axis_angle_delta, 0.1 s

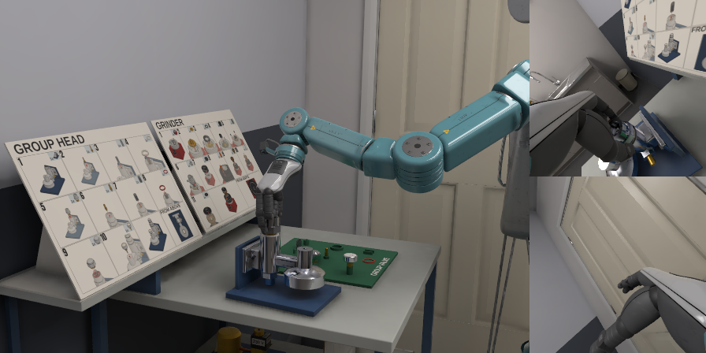R 311 -464 362, 94 33 -2, 32 -89 32, 96, tips 15 -12 123, 21 106 124, 4 106 125. L 453 597 152, 0 0 -100, 22 -97 0, 26, tips 15 -18 125, 15 -74 125, 7 -44 74. Base. Camera -304 1555 485, 62 -76 -19, -78 -63 1

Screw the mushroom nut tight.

right position: 0.0 0.0 0.0
left position: -0.1 0.1 0.0; rotation: 0.00 0.00 -1.00 0.5; gripper: 2.2; thumb: 0.0 -0.4 0.0; index: 0.0 0.1 0.0; middle: 0.0 0.0 0.0
base: 0.0 0.0 0.0
